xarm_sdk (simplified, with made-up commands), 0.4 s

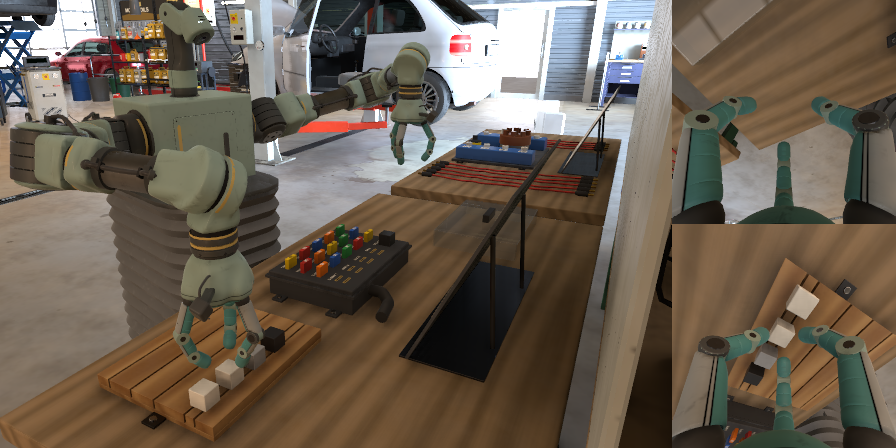R 615 -322 934, 0 0 -100, -97 -24 0, 39, tips 0 -28 146, 24 14 146, -24 13 147. L 360 441 1041, 0 0 -100, 24 -97 0, 71, tips 0 43 146, 37 -22 146, -37 -22 146. Base. Camera 1135 -645 1334, -65 68 -34, 72 69 -1
right.set_servo_cartesian([614.7, -322.4, 933.7, -179.9, -0.1, -75.9])
right.set_gripper_position(235)
right.move_thumb(0.0, -27.7, 146.4)
right.move_index(24.0, 13.6, 146.4)
right.move_middle(-24.0, 13.4, 146.5)
left.set_servo_cartesian([359.7, 440.8, 1041.1, 180.0, 0.1, 14.1])
left.set_gripper_position(423)
left.move_thumb(0.0, 43.4, 146.5)
left.move_index(37.5, -21.9, 146.3)
left.move_middle(-37.5, -21.9, 146.3)
base.move(0.0, 0.0, 0.0)

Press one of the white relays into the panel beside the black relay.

right.set_servo_cartesian([614.9, -320.4, 930.6, -179.9, 0.0, -75.9])
right.set_gripper_position(237)
right.move_thumb(0.0, -27.8, 146.4)
right.move_index(23.9, 13.4, 146.2)
right.move_middle(-24.3, 13.3, 146.4)
left.set_servo_cartesian([359.9, 440.8, 1041.1, 180.0, 0.1, 14.1])
left.set_gripper_position(426)
left.move_index(37.8, -22.0, 146.3)
left.move_middle(-37.8, -22.0, 146.3)
base.move(-0.1, 0.2, 0.0)
